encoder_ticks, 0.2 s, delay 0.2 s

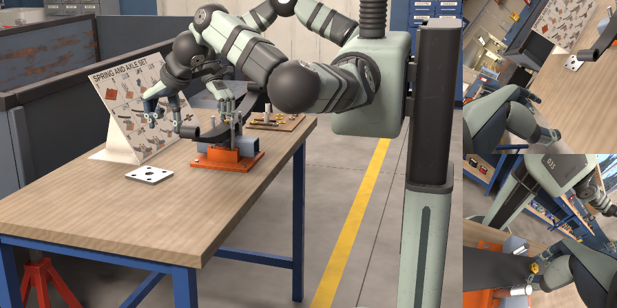R joints 124 7 21 78 -28 -71 -104, 464 -60 930, -3 2 -100, -77 64 3, 13, tips 12 21 104, 13 57 106, 5 36 62, -8 34 55. L joints 159 80 52 113 78 -10 -71, 437 378 1041, 1 0 -100, -97 26 -1, 39, tips 12 -4 104, 12 -75 106, 5 -36 62, -8 -33 55. Torso joints 679. Base. Camera -121 1406 1388, 34 -88 -34, -93 -35 -3
3454,2123,2287,2940,1735,1235,861,13,12,21,104,13,57,106,5,36,62,-8,34,55,3859,2962,2635,3328,2931,1932,1239,39,12,-4,104,12,-75,106,5,-36,62,-8,-33,55,679,0,0,2048

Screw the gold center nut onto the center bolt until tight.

3448,2116,2285,2930,1728,1221,850,3,13,28,104,13,50,106,6,36,62,-8,34,54,3859,2962,2635,3329,2930,1932,1239,39,12,-4,104,12,-75,106,5,-36,63,-8,-33,55,679,0,0,2048
